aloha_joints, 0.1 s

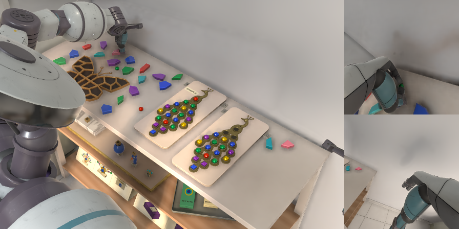R joints -22 112 44 113 73 -52 51, 719 -381 263, 0 0 -100, 100 0 0, 119, tips 21 -14 152, 30 130 154, 6 130 155. L joints 105 60 -104 52 62 -50 71, 804 803 5, -1 1 -100, -50 -87 0, 3, tips 24 -40 133, 27 -72 136, 9 -54 87. Torso joints 447. Base. Camera 2 -543 1083, 45 56 -69, 77 -64 -1
[1.836, 1.053, -1.815, 0.915, 1.086, -0.869, 1.245, 0.03, 0.024, -0.040, 0.133, 0.027, -0.072, 0.136, 0.009, -0.054, 0.087, -0.385, 1.963, 0.775, 1.975, 1.270, -0.902, 0.889, 1.00, 0.021, -0.014, 0.152, 0.030, 0.130, 0.154, 0.006, 0.130, 0.155, 0.447, 0.000, 0.000, 0.000]

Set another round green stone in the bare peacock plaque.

[1.859, 1.073, -1.805, 0.951, 1.074, -0.900, 1.244, 0.00, 0.024, -0.043, 0.132, 0.027, -0.069, 0.134, 0.009, -0.054, 0.086, -0.384, 1.961, 0.775, 1.976, 1.270, -0.902, 0.888, 1.00, 0.021, -0.014, 0.152, 0.030, 0.130, 0.154, 0.006, 0.130, 0.155, 0.447, 0.000, 0.000, 0.000]
